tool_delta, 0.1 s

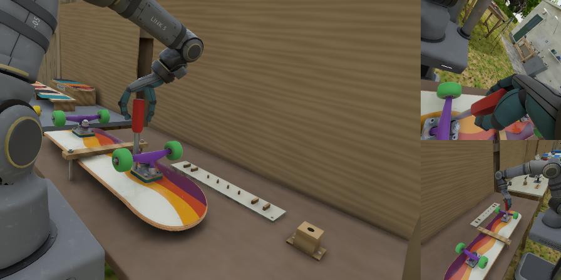R -167 142 623, 0 100 0, -99 0 -14, 39, tips 12 14 105, 18 65 106, 4 65 105. Base. Camera 377, 4 28 96, 99 -14 0

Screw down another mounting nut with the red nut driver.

R500500500500500498492t500506500i500494500m500495500 B500500500
